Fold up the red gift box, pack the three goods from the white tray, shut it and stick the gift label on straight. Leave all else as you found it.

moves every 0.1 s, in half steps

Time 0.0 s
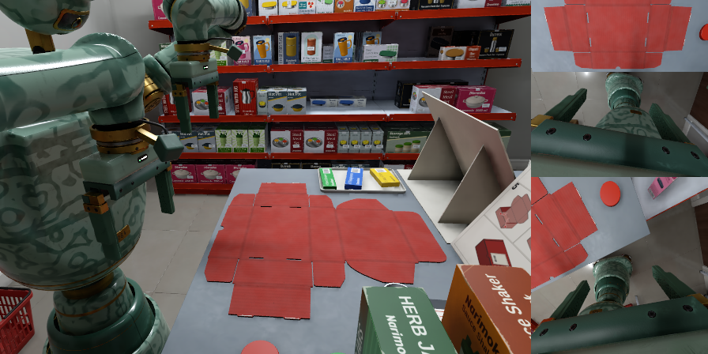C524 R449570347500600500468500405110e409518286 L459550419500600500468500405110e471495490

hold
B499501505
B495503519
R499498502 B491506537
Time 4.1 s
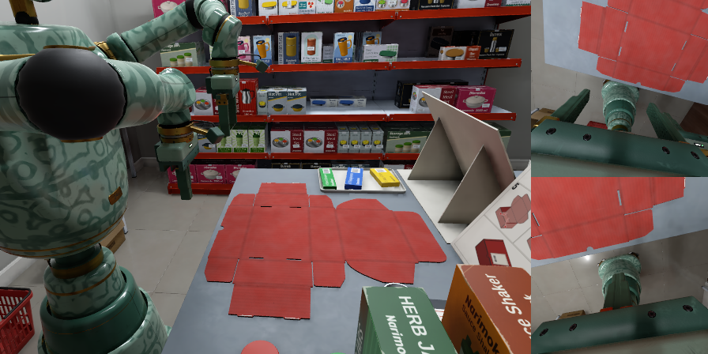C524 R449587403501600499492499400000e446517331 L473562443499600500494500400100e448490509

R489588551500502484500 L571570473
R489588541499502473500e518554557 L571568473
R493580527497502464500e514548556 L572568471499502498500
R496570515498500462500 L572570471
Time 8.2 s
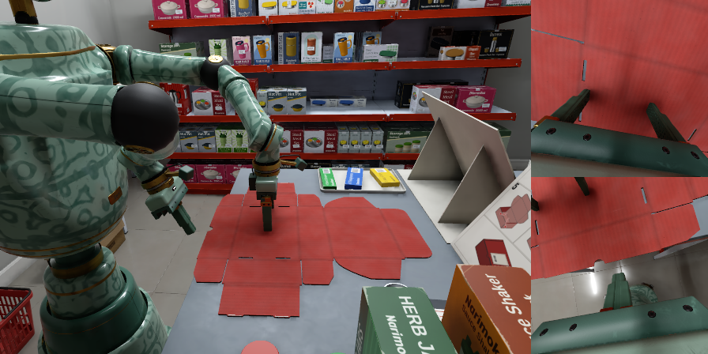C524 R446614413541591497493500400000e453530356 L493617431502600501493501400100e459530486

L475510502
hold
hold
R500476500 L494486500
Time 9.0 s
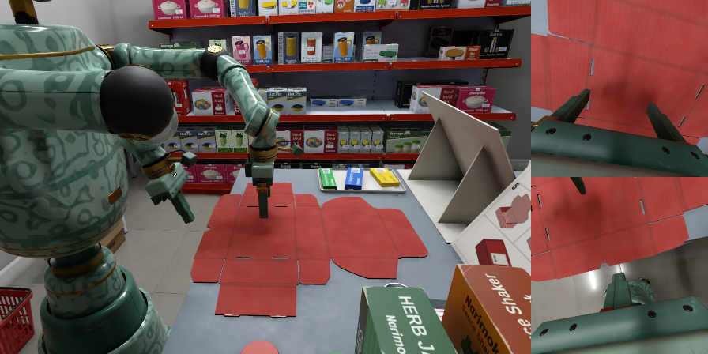C524 R446605413533594498493500400000e453524351 L493607432501600500494500400100e459524489

R504492499502500525500 L535500501
R504516499500500506500 L520526501
R504538499498500483500 L508536502
R501546498498500470500 L500536500
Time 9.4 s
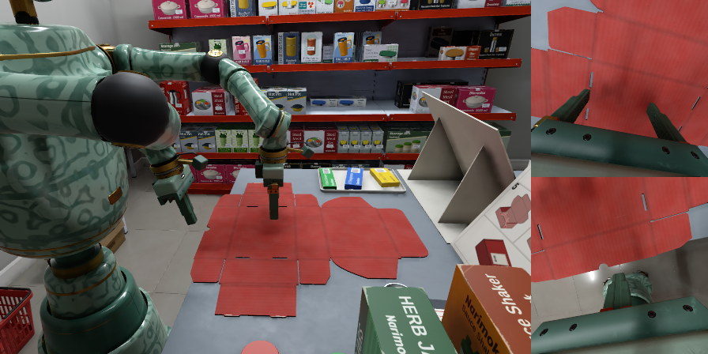C524 R448608412528596498493500400000e452526349 L498611432501600500495500400100e459528486

R498540499499500471500 L500526500500498500500
R498522501501498482500 L498520499
R499506502 L500518500
R500500500 L500518500
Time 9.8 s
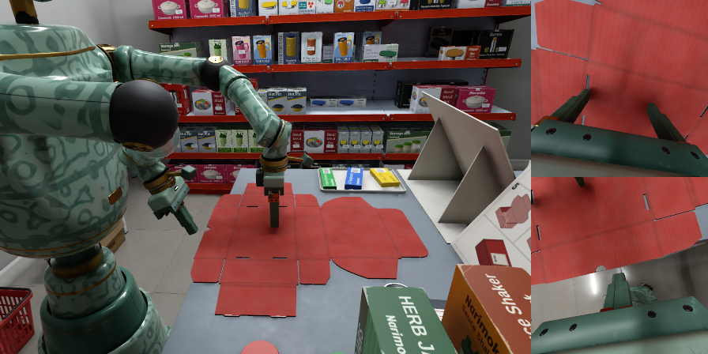C524 R448613412541591498494501400000e453529355 L498616432500600500495500400100e459531485

L498514499
L498508499
hold
hold
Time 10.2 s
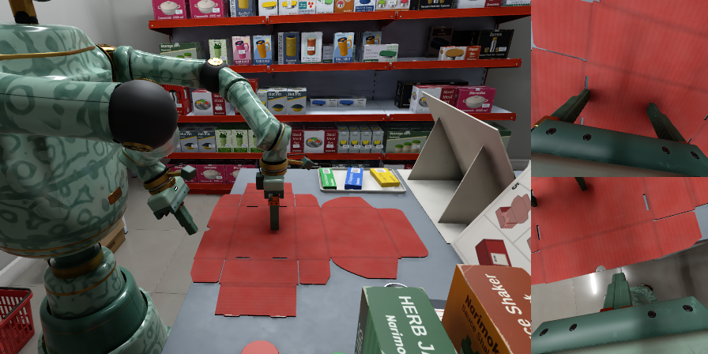C524 R447613412541591498494501400000e453529355 L498617432501600501495501400100e459532484

R508538502498502485500e504480571 L500510500
R516570500497502472500e498450655 L500512500500500500500
R530560498498500477500e493458627 L500514500
R539528494e495484544
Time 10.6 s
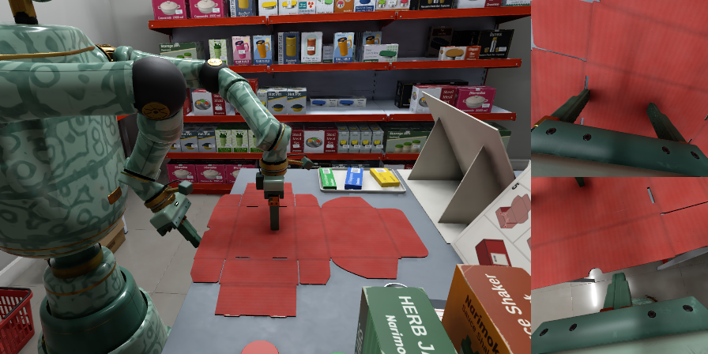C524 R450624413553585497494500400000e452523376 L498617432501600501495501400100e459532483

R526494495e502482494
R511464497e503466482
R506442502500500515500 L498516499
R510436501502500530500 L498518499
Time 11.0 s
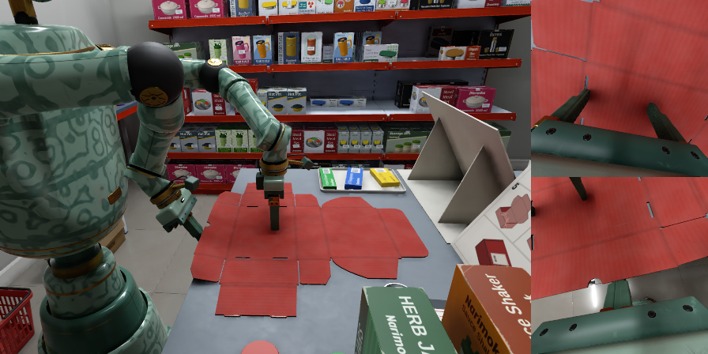C524 R454620412552585496494500400000e453516373 L498617432501600501495501400100e459532484

R521438499503500536500
R527444499505500536500
R533454494507500535500
R535464484509498536500
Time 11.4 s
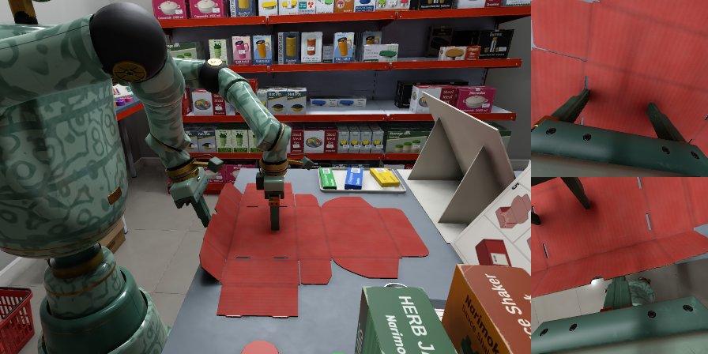C524 R458607411526596499493500400000e452506357 L498617432501600501496501400100e459532484

R539474477514498535500
R545482472517498531500
R552490466517498523500
R559500464515500514500
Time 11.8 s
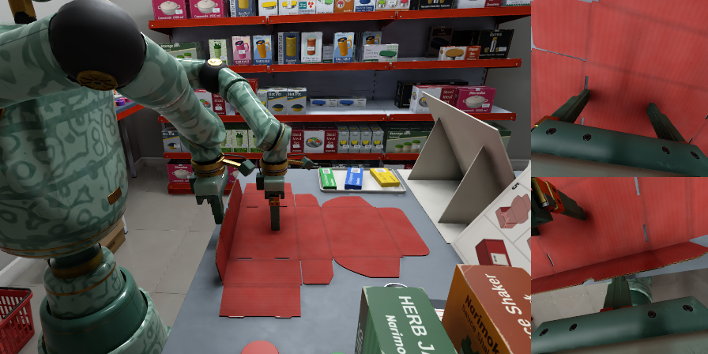C524 R465603406506600507494508400000e449507342 L498617432501600501496501400100e459532484

R564520469513500507500
R563536473510500503500
R546536481
R525528490
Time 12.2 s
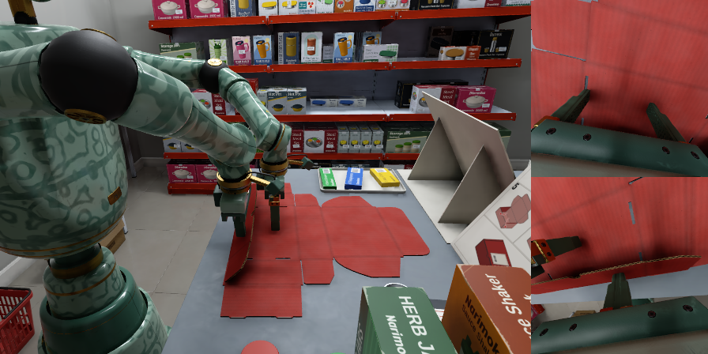C524 R478608400500599516494516401000e449515337 L498617432501600501496501400100e459532484

R504506493
R486488490499500498500
R460480479494500498500
R432482469487500501500 L497518503
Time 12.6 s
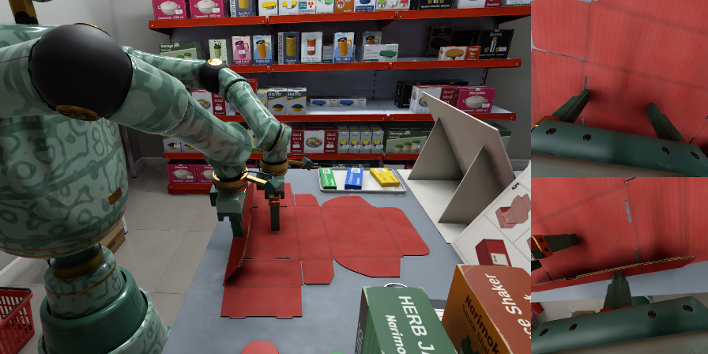C524 R476607399501599515494515401000e448512335 L498617432501600501496501400100e459532484

R422496459483500502500
R424508451481500501500e488492476
R442516437485500502500e481516454
R463518428489500503500e473530437
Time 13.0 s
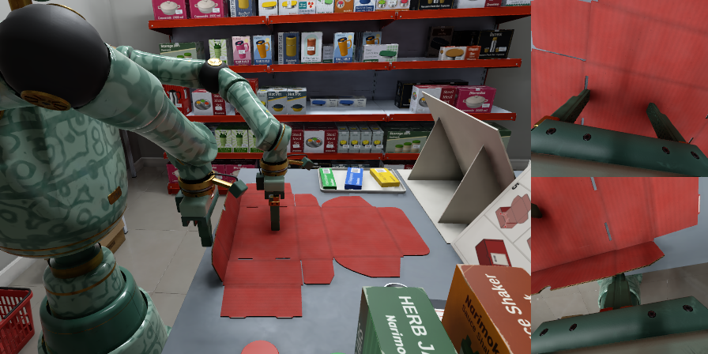C524 R460606390501600504494504400000e444509328 L498617432501600501496501400100e459532483

R508506446493500502500e478526451
R550488476
R572488501
R577494514
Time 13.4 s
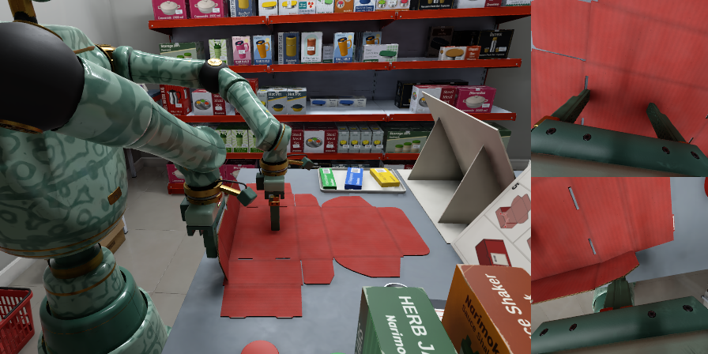C524 R467606380500600500494500400000e442512324 L498617432501600501496501400100e459532484

R567500534
R554498554
R536498574
R500500500500500500500 L503502503500500500500
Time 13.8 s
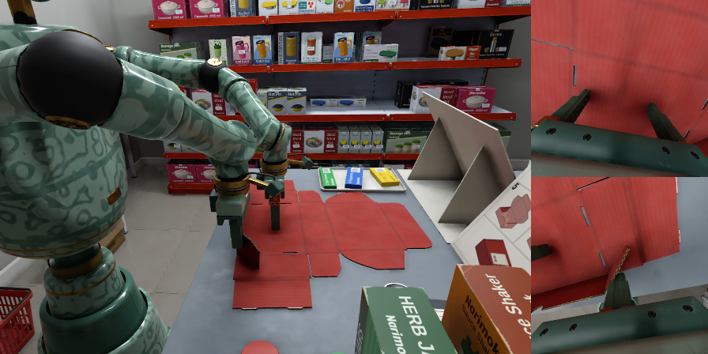C524 R477606389500600499494499400000e448514334 L498617432501600501496501400100e459532484

R488502468
hold
hold
hold
